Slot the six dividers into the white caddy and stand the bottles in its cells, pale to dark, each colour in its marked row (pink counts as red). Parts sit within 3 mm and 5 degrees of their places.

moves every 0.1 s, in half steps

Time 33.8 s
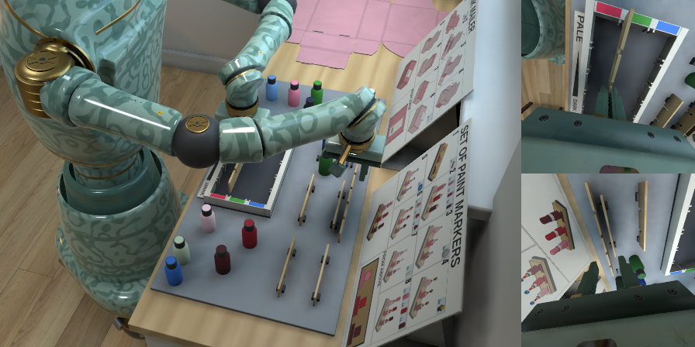C547 R547721448506598519404500529036e474667418 L491731473501600500596500472003e510676543

R500500500
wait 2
R498498501
R499498503
R505500513 L496502499502498499500
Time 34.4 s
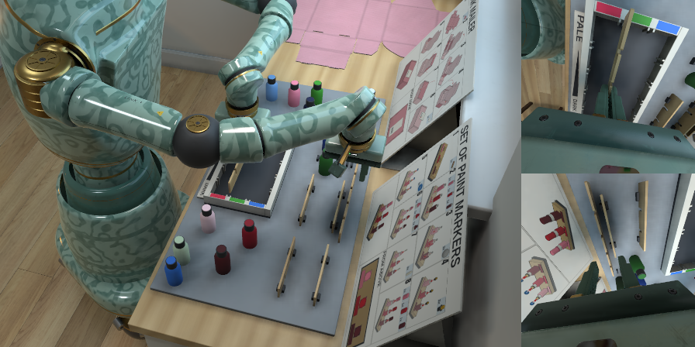C547 R547721448505598519404500529036e474667419 L491731473501600500596500472003e510676543

R512502530 L495506498506498498500
R522508550e523496553 L496506499
R528520562 L498506501502500499500
R520544546 L499504503
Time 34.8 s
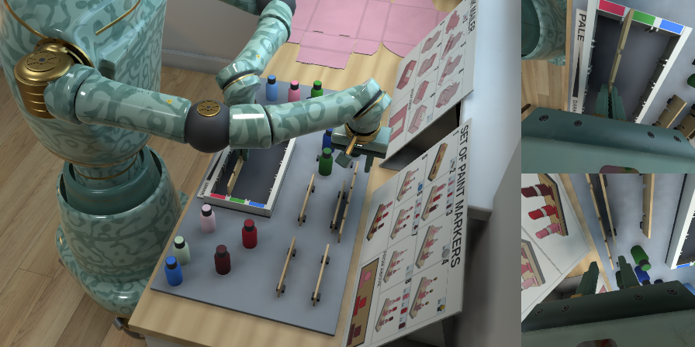C547 R552724458505598519404500529036e479667430 L490733473501600502596499473003e509676541

R507568519 L497504503503502501500
R501564502
R499548498 L496502499502502499500
R498530501 L497502497497500499500
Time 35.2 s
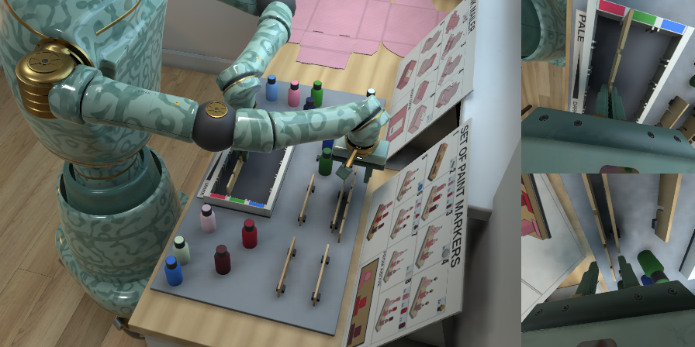C547 R553737460505598519404500529036e479674436 L490734473501600503596500472003e509677541

R499518503 L496504495496500501500
R500512500 L501502496
L501502497498502501500
R499502498 L501502497
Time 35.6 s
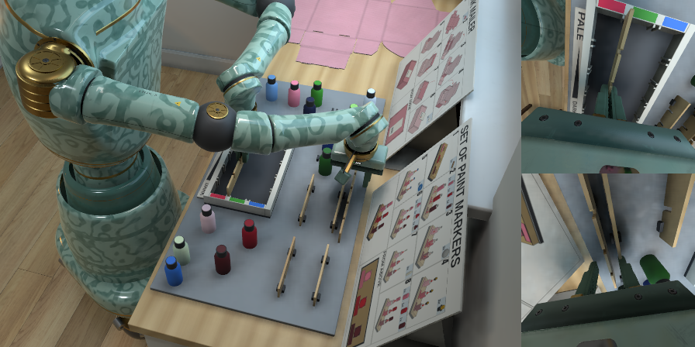C547 R553740460506598519404500529036e479676437 L490734472501600502596500472003e509677541

L501502497498502501500
L499506498498500501500e497516503
L500510500
L498510501
